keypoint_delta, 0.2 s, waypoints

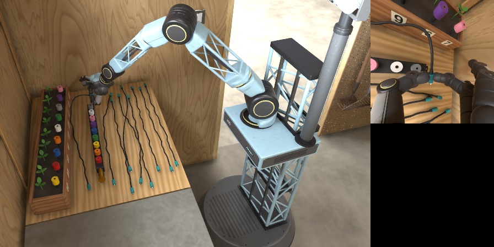R -481 1090 1463, -57 76 30, -28 -53 80, 4, tips 0 -17 157, 30 94 176, 0 10 160, -30 94 176. Base. Camera 2073, 1 66 75, 100 -2 0

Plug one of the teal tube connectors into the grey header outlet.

R506505488476478506484483500t500519487i500496502m500470477r500496502 B500500500
